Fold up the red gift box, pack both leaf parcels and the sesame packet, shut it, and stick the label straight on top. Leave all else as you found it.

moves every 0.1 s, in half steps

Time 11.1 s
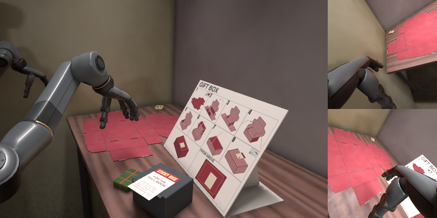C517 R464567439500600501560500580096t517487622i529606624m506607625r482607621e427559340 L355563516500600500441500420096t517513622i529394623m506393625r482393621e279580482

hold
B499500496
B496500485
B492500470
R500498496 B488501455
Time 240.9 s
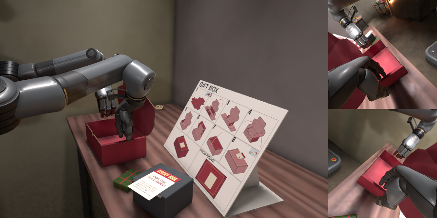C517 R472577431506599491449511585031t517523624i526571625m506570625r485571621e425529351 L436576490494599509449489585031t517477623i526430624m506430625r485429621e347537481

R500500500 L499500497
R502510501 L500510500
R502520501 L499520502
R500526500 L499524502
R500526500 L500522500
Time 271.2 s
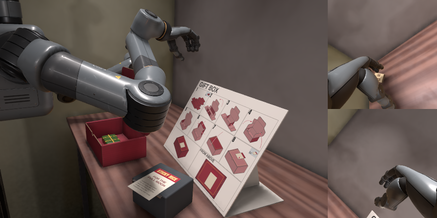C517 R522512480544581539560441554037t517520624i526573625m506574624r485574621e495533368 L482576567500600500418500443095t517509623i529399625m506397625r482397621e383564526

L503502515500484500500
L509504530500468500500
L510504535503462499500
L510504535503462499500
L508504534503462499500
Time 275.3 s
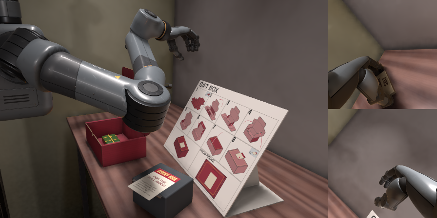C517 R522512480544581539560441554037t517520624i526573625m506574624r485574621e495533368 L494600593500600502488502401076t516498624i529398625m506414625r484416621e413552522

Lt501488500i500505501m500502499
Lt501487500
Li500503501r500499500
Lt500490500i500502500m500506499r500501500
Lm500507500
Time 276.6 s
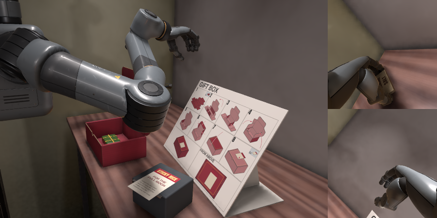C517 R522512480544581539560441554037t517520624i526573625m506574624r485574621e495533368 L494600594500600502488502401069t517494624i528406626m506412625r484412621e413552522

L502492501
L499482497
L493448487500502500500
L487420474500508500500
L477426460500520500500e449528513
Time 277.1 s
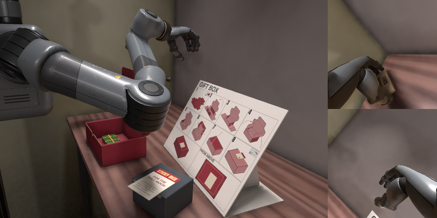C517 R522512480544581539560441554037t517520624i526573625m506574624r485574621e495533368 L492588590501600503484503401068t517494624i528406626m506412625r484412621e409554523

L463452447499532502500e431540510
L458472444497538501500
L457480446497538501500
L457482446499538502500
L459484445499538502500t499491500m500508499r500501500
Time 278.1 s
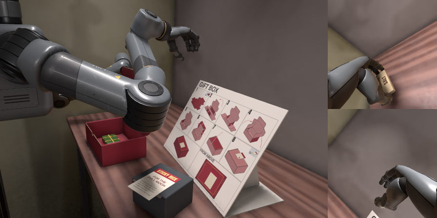C517 R522512480544581539560441554037t517520624i526573625m506574624r485574621e495533368 L469576561501600501424501435068t516494624i528406626m506412625r484413621e375569522

L459484450497536501500e450502500
L476492469497524501500
L492498489
hold
hold
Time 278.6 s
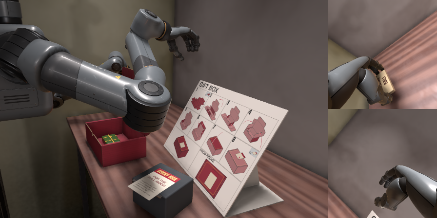C517 R522512480544581539560441554037t517520624i526573625m506574624r485574621e495533368 L465575555500600500416500446068t516494624i528406626m506412625r484413621e368569521

hold
hold
B497500500
B488500500
B475500501
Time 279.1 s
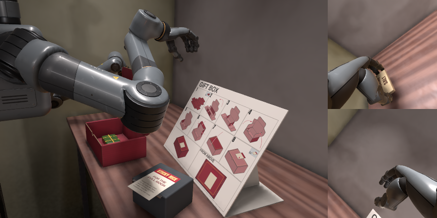C517 R520513479544581539560441554037t517520624i526573625m506574624r485574621e493533367 L463575554500600499416499446068t516494624i528406626m506412625r484413621e366569520

B463500501
B452500502
B444500502
B439500503
B437500503
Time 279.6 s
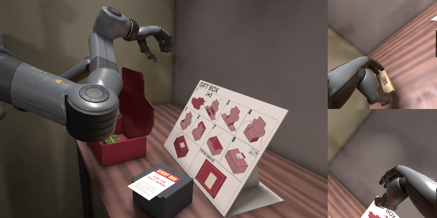C517 R494512465544581539560441554037t517520624i526573625m506574624r485574621e470533355 L436575540500600500416500446068t516494624i528406626m506412625r484413621e343569507

B438500503
B441500502
B448500502
B457500501
B468500501
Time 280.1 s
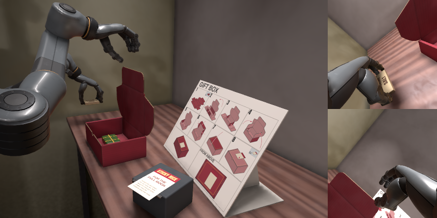C517 R468512451544580540559441554037t517520624i526573625m506574624r485574621e445533341 L410574526500600500417500445068t516494624i528406626m506412625r484413621e316569492

B480500501
hold
hold
hold
hold
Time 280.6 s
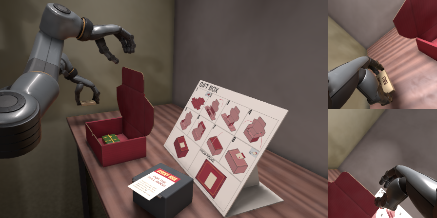C517 R467513451544581540559441555037t517520624i526573625m506574624r485574621e440533338 L408575525500600499417500445068t516494624i528406626m506412625r484413621e312569489

hold
hold
hold
hold
L526500462
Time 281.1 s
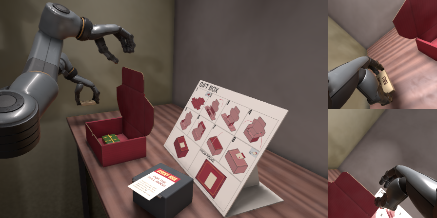C517 R466512450544581540559441555037t517520624i526573625m506574624r485574621e440533338 L408575524500600500417500445068t516494624i528406626m506412625r484413621e312569489

L553500422500502500500
L564498405
L563500407501502498500
L562500409501502498500
L562500409501502498500
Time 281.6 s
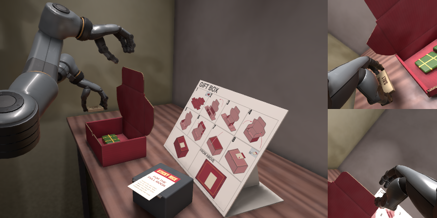C517 R466512450544581540559441554037t517520624i526573625m506574624r485574621e440533338 L425574499501600500416501446068t516494624i528406626m506412625r484413621e325571485

L562500409501502498500
L563502407500504500500
L562500409
L562500409501502498500
L561500410
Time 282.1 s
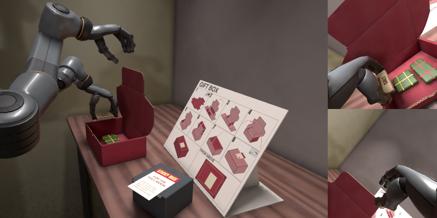C517 R466512450544581540559441554037t517520624i526573625m506574624r485574621e440533338 L443575474501600501415502448068t516494624i528406626m506412625r484413621e342571478

L558500416499502497500
L536498447
hold
L497500501
hold
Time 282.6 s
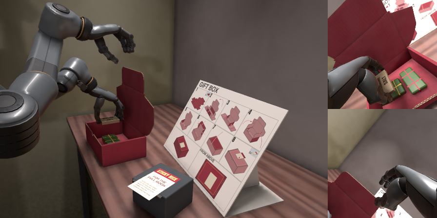C517 R466512450544581540559441554037t517520624i526573625m506574624r485574621e440533338 L449575465502600501414502449068t516494624i528406626m506412625r484413621e350569473

hold
hold
L503528502e490502506
L503558506
L504570509
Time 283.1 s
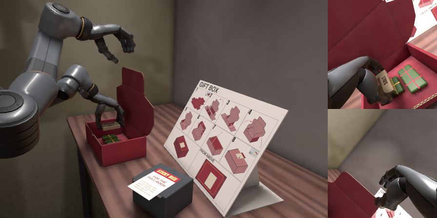C517 R466512450544581540559441554037t517520624i526573625m506574624r485574621e440533338 L450581465502600501414502449068t516494624i528406626m506412625r484413621e347570474

L503566506
L504552505
L503536502
L502518501
hold
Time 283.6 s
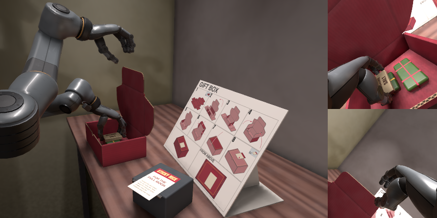C517 R466512450544581540559441554037t517520624i526573625m506574624r485574621e440533338 L451593467502600501414502449068t516494624i528406626m506412625r484413621e344572473

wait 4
L499500502502500501500
hold
hold
hold
Lt500496500m500504500
Lt500499500m500501500
Lt500501500i500499500m500499500r500499500
Lt500502500i500498500m500498500r500498500
Lt500502500i500497500m500498500r500497500
Lt500503500i500497500m500497500r500496500
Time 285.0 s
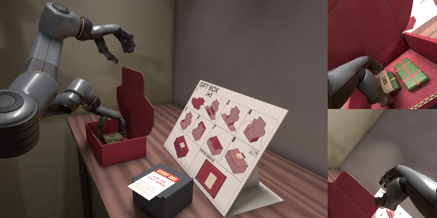C517 R466512450544581540559441554037t517520624i526573625m506574624r485574621e440533338 L450593467502600501414502449073t516496623i528403626m506410625r484411621e344572473

Lt500509500i501493499m500491500r499490500
Li501494498m500492500
hold
Lt501502500i500498500
Li500499499r500499500
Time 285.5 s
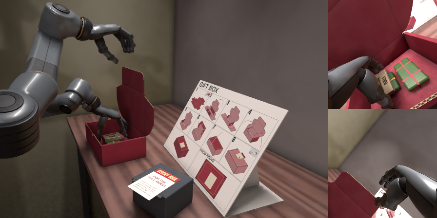C517 R466512450544581540559441554037t517520624i526573625m506574624r485574621e440533338 L450593467502600501414502449088t516505623i528400625m506401625r483402621e344572473

Li500500499
L497480498i500502500
L494446494i500502500
L492422493
L490414492e525484509
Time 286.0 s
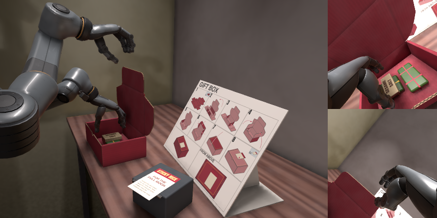C517 R466512450544581540559441554037t517520624i526573625m506574624r485574621e440533338 L449581466502600501414503448087t517505624i528402625m506401625r483401621e346571473

L491434495
L497468498
hold
hold
hold
R501502519499502511500 L477492542493500496500t500494500i500505500m500505500r500505500
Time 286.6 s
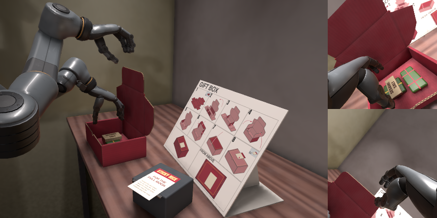C517 R466512450544581540559441554037t517520624i526573625m506574624r485574621e440533338 L448575465502600501414502449087t517505624i528402625m506401625r483401621e349569474

R500506537497502521500 L452482583486500492500t500489500i499511500m500511500r501511500
R499508547497502526500 L441478602483500490500t500488500i499511500m500512500r501511500
R499508547496504528500 L440478604483500490500t500489500i499511500m500512500r501511500
R502506542496504528500 L443478599483500490500t500496500i500502500m500501500r501506500
R503506540497502526500 L445478595483500490500t501482499i499510500m500505500r501506500
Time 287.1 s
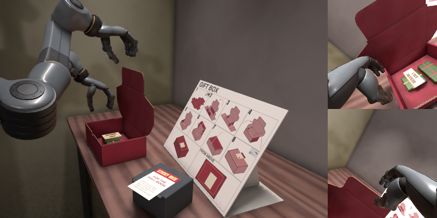C517 R466515461525590536573458554037t517520624i526573625m506574624r485574621e442531353 L434569490511598486414502449059t517491624i527416625m506415625r484416621e333572481

R503506540497502526500 L448478597484500491500t500497500i500503500r500503500
R502508542497504526500 L462476598483500490500t500491499i500506499
R501508544496504523500 L510474585481500489500t499505500i500499500m500502500
R504508543495504525500 L559474571483500490500i500499500
R506510542497504526500 L589474558484500491500
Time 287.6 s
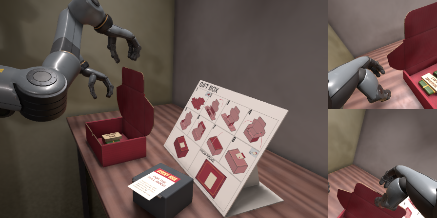C517 R465517473503595532582479553037t517520624i526573625m506574624r485574621e442527367 L432562513519593470414501449050t517485623i527420625m506418625r484418621e333568487

R504510541499502527500 L597474552484500491500
R502508542497502526500 L597474547483498489500
R499506538496502523500 L590476543485498490500
R498504524499502513500 L558486528
hold
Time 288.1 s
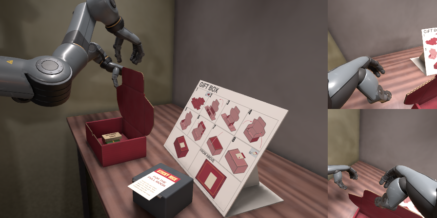C517 R465520483483594530586499552037t517520624i526573625m506574624r485574621e439523378 L455556525526586457414500449052t517487624i527419625m506419625r484418621e352554492

L502500497501498498500
R499496497500500500500
hold
hold
hold
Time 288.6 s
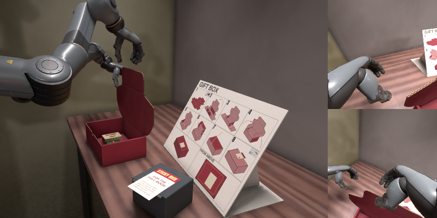C517 R465519483483594530586499551037t517520624i526573625m506574624r485574621e439523378 L455556525527586457414501449052t517487624i527419625m506419625r484418621e352554492

hold
R494526506t500505500i500495500m500495500r500495500 L512502486
R491552516 L523506474
R491564520t500505500m500495500r500495500e495526497 L527508467499502502500
R493558517499502502500t500505500i500495500m500495500r500495500 L526506469
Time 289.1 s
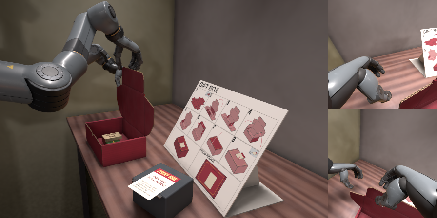C517 R464528486483594530586499552028t517524624i526569625m506569624r485569621e439527378 L459557520526586457414501449052t517487624i527419625m506419625r484418621e354555490

R495534509t500504500i500495500m500495500r500495500 L515502481
Rt500504500m500495500r500495500 L504500493
R497500501t500504500i500495500m500495500r500495500
Rt500504500i500495500m500495500r500495500
Rt500505500i500495500m500495500r500495500
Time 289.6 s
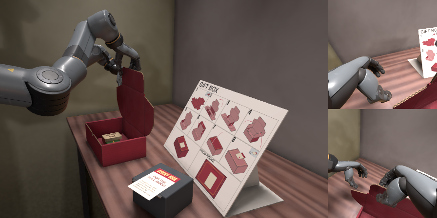C517 R463533487483594529586500551015t517530624i525562625m506562625r486562621e438529378 L461558518526586457414501449052t517487624i527419625m506419625r484418621e355555489

Rt500505500i500495500m500495500r500495500
Rt500505500i500495500m500495500r500495500
Rt500505500i500495500m500495500r500495500
Rt500505500i499495500m500495500r500495500
Rt500505500i500495500m500495500r500495500
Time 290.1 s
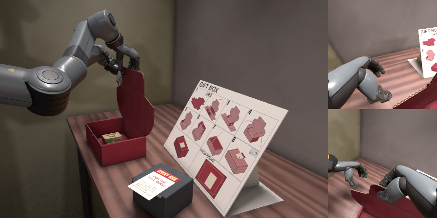C517 R463533487483594529586500551001t517537624i524555625m506555625r487555621e438529378 L461558518526586457414501449052t517487624i527419625m506419625r484418621e355555489

Rt501507498i500496499m500498499r500494500 L497500496
R500506500t503523490i499488494m500494496r500496498 L489500483
R500512500t506537479i498481489m500490493r501494497 L477502467
R500510500500500500500t506540476i498479488m500489494r501492496 L468502464497500498500
R501510498i498478489m500488494r500494497 L463502468491500495500
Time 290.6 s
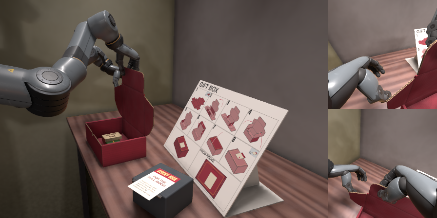C517 R463533487483594530586499551000t517540623i524552624m506553624r487553621e438529378 L457558512527586456414501449052t516487624i527419625m506419625r484418621e351560487

L465502469486500492500
Ri498478488 L471504466480500491500
Rt507538478 L481504460477502487500t500503500
L490504456476502486500
L499506456474500485500
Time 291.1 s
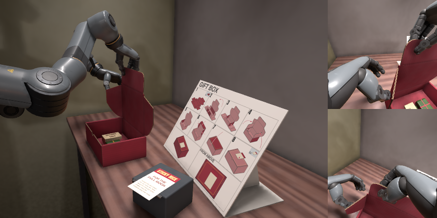C517 R463533487483594530586499551000t517540623i524553624m506553624r487553621e438529378 L450558502535573442414501449049t516485623i527419625m506419625r484418621e344569480

L509504459472500484500t501505500e483520477
L516504463472500484500t502505500e480512491
L519506469474500485500e482508495
L515504481483500490500t502503501e490506497
Lt502502501
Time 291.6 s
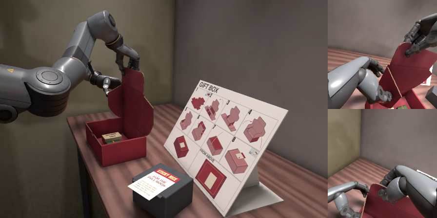C517 R463533487483594530586499551000t517540623i524553624m506553624r487553621e438529378 L454558493543553427414500449055t516490623i527419625m506419625r484418621e340572476

L503500499
Lt502499500
Lt501499500i500503500m500503500r500503500
L507500495t500496500i500505500m500505500r500505500
L514500492498500499500t500495500m500505500
L517500491497498498500i500505500m500505500r500505500
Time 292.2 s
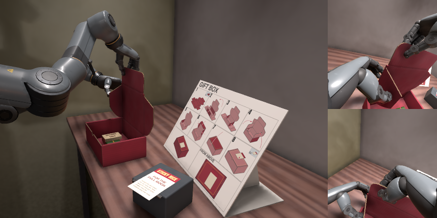C517 R463533487483594530586499551000t517540623i524553624m506553624r487553621e438529378 L455558491543552426414501449050t516490624i526424625m506423625r485423621e341572476

L516500493i499505500m500505500r500505500
L516500493498500499500i500505500m500505500r500505500
L515498494497500498500t501500500i499505500m500505500r500505500e501494510
L515498494i499505500m500505500r500506500e497494514
L515498494498498499500i499506500m500505500r500505500e499494511
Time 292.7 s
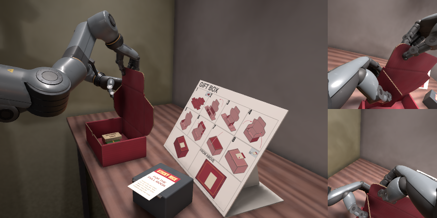C517 R463533487483594530586499551000t517540623i524553624m506553624r487553621e438529378 L459558490544550425414500449043t515490624i525431625m506431625r485431621e342571477

L515498490497500498500i499506500m500505500r500506500e504496505
L515498490i499506500m500505500r501506500
L516500493498498499500i499506500m500505500r501506500
L516500493497498501500i499506500m500505500r501506500
Li499506500m500505500r501506500
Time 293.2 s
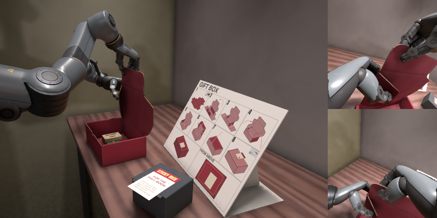C517 R463533487483594530586499551000t517540623i524553624m506553624r487553621e438529378 L462557487545547424414500449035t515491624i525440625m506438625r486439621e343570477

L504502497498500499500i499506500m500506500r501506500
Li499506500m500506500r501506500
Li499506500m500506500r501506500
Lm500506500
Lt501489499i500504498m500501499r500506499
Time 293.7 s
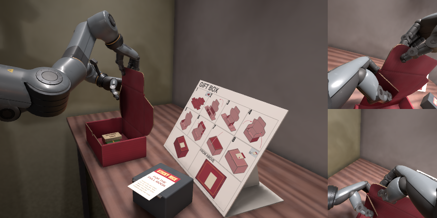C517 R463533487483594530586499551000t517540623i524553624m506553624r487553621e438529378 L462557487545547424414500449027t516490624i524448625m506447625r487448621e343570477

Lt502475497i499510495m500503497
Lt504461491i499516491m500506495
L502500501t504462489i499518490m500508496r500506497
Lt502475492i499517492m500509498r501507497
Lt502478493i498520491
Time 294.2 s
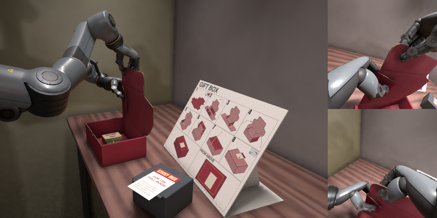C517 R463533487483594530586499551000t517540623i524553624m506553624r487553621e438529378 L463557487545547424414500449004t517472622i524453623m506452622r487452620e344571477

Rt503521491i499488495m500494497r500497499 Lt502476492i498521490m500507498
Rt500501500i500499500m500499500r500500501 Lt503471489i498523488m500508496r501507496
Rt500499500i500501500m500501500r500501500 Lt504466486i498524486m500508495r501507496
Rt500499500i500502500m500502500r500502500 Lt504464484i498524485m500509495
Rt500499500i500502500m500503500r500503499
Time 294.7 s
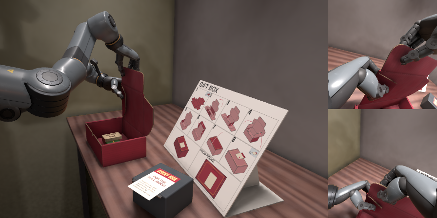C517 R463534487483594530586500551001t517537623i524554624m506554624r487554621e438529378 L463557487545546424414500449003t516473623i523455623m506454623r487453620e344570477

Rt500499499i500503500m500503500r500503500 Lt504467486i498522487m500508495
R500500500t500492499i501509500m500509500r499509500 Lt503474491i498519490m500506497r500505498
Rt500485499i501514500m500514500r499509500 Lm500506496
Rt500479500i502518500m500515500r499513500 Lt503470488i498521488m500507495r500506497
Rt500481500i502519500m500517500r499515500 Lt503475492i499517491m500506497
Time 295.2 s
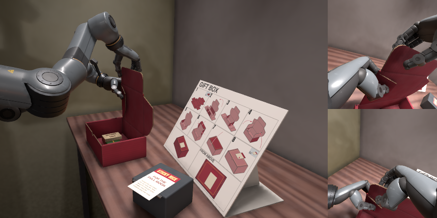C517 R463534487483594530586500551033t517520623i526571624m506570624r486567621e438529378 L463557487545547424414500449003t516474623i523455623m506454622r487454620e344570477

Rt500488501m500513500 Lr500505497
Rr499512500
Rt500499500 Lt503471490i499518490m500507496
Lt504467487i498520489m500508495r500505497
Rt500501500 Lt504463484i498522487m500509494r500506497
hold
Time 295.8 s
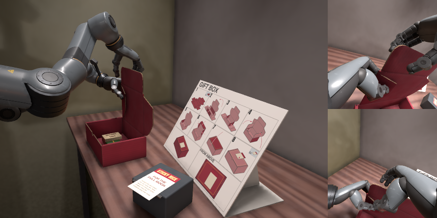C517 R463534487483594530586500551052t517513623i527581624m506581624r484581621e438529378 L463557487545547424414500449003t516474623i523455623m506454622r487454620e344570477

R511496481 Lt504466486i498521488
R531490444502500501500 Lt503473491i499517491m500507496r500505498
R546486418503500502500
R548484410505498503500 Lt504469488i498519489m500508494
R549488411 Lt504465486i498521488m500509494r500506497
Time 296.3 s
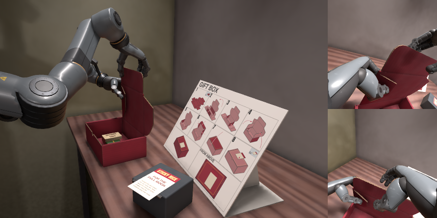C517 R472532472482593532586499551051t517513623i527581624m506581624r484581621e440532366 L463557487545547424414500449003t516474623i523455623m506454622r488454620e343570477

R550494414503500504500 Lt505463484i498522487m500510493
R552500414504500505500
R555506414507500504500e498512430
R556512419507500504500e495510435
R562518425507500504500e493508446
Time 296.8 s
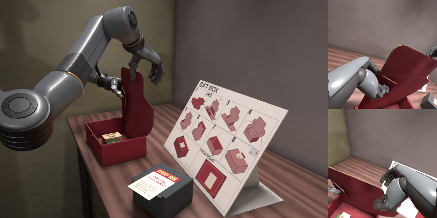C517 R486532449479590537586499551051t517513623i527581624m506581624r484581621e440536347 L463557487545547424414500449003t516474623i523455623m506454622r488454620e343570477

R570528436506500506500
R577540449506500506500
R577550460507500504500
R575558468505500503500
R563570473503500502500
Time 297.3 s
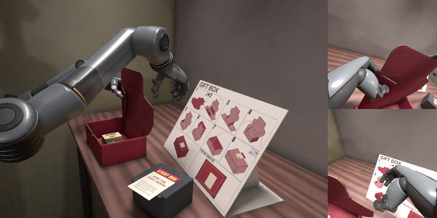C517 R506544435474587542586500552051t517513623i527581624m506581624r484581621e439538342 L463557487545547424414500449003t516474623i523455623m506454622r488454620e344570477

R548582479
R530568487
R513534493 Li498521488m500511493
R503506499
hold
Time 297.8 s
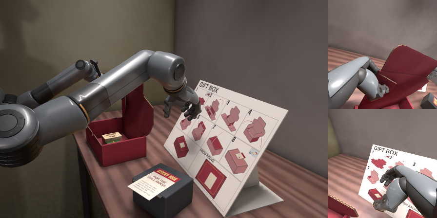C517 R514557432474587543586500552051t517513623i527581624m506581624r484581621e438541343 L463557487545547424414500449003t516474623i523455623m506454622r488454620e343570477

hold
hold
Lt503471490i499516491m500509494r500505497
Lt501490498i500506498m500503498r500502499
Lt500501500i500499500m500499500r500499500
Lt500501500m500499500r500499500
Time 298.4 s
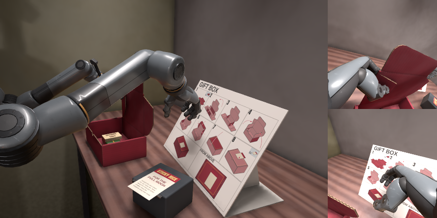C517 R514557432474587542586500551051t517513623i527581624m506581624r484581621e438541343 L463557487545547424414500449006t516476623i523454623m506453622r487453620e344570477

Lt500501500i500498501m500498500r500498500
Lt500501500m500498500r500497500
Lt500504499i501493500m500492500r499492500
Lt500508500i502483501m500479501r498480502
Lt501513500i502474500m500476502r498477501
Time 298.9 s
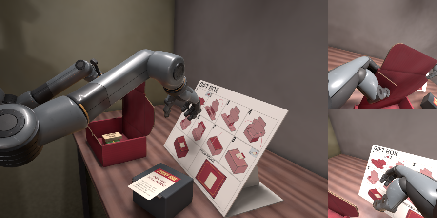C517 R514557432474587542586500551051t517513623i527581624m506581624r484581621e438541343 L463557487545547424414500449018t516480623i524447624m506445623r487445621e343570477

Lt501515500i502475500m500483501r499484500
Lt501513500i501485500m500488501r499490499
Lt501508500r499493500
L495494504502500501500
L477470524511500504500t501500500r500497500
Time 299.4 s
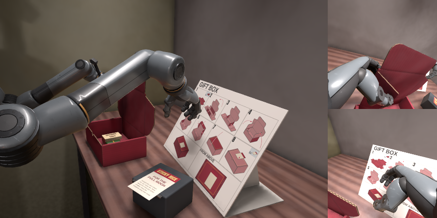C517 R514557432474587543586500551051t517513623i527581624m506581624r484581621e438541343 L462556488545548425414500449058t517497623i526423625m506423624r485424621e343570477

L456444546523498508500t501497500
L452428558527498513500t500495501
L461420554530500516500t499494501
L483410527531500519500t499493501
L506406494529500518500t500493500
